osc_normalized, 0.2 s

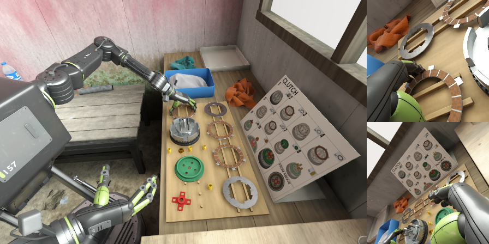R 430 28 1077, -19 97 -11, 96 16 -24, 96, tips 15 -12 123, 21 106 124, 4 106 125, -13 107 122, -28 104 102. L 373 567 822, 1 0 -100, -87 -49 -1, 96, tips 16 20 118, 21 -112 120, 4 -114 121, -12 -110 121, -28 -106 101. Base. Camera 648 -151 1477, -26 68 -69, 95 32 -4

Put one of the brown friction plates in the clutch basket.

[0.000, 0.000, 0.000, 0.000, 0.000, 0.000, -1.00, 0.000, 0.000, 0.000, 0.000, 0.000, 0.000, 0.000, 0.000, 0.000, 0.000, 0.000, 0.000, 0.000, 0.000, 0.000, 0.001, 0.000, -0.008, 0.000, 0.000, 0.000, -1.00, -0.002, -0.006, 0.006, 0.000, 0.007, 0.006, 0.000, 0.011, 0.005, 0.001, 0.008, 0.003, -0.001, 0.007, 0.009, 0.000, 0.000, 0.000]
